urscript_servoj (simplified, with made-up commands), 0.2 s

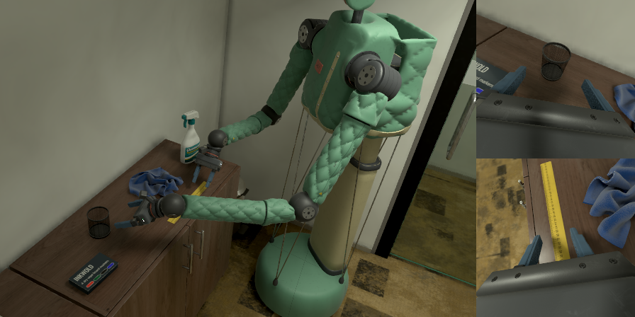R joints 4 22 -32 112 -153 61 -8, 641 -34 49, 47 47 -75, 71 -70 0, 56. L joints 27 12 -14 76 -134 41 -33, 998 177 119, 76 -46 -46, -52 -85 0, 110. Torso joints 906. Camera 1125 1451 1276, -33 -75 -57, -94 34 10
right: servoj([0.0705, 0.3817, -0.5609, 1.9619, -2.6774, 1.0693, -0.1478])
right: rq_move(125)
left: servoj([0.4626, 0.2177, -0.2440, 1.3198, -2.3323, 0.7182, -0.5746])
left: rq_move(0)
set_torso([0.906])

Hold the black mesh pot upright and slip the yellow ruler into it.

right: servoj([0.0652, 0.3828, -0.5626, 1.9413, -2.6761, 1.0453, -0.1572])
left: servoj([0.4624, 0.2175, -0.2434, 1.3204, -2.3355, 0.7188, -0.5720])
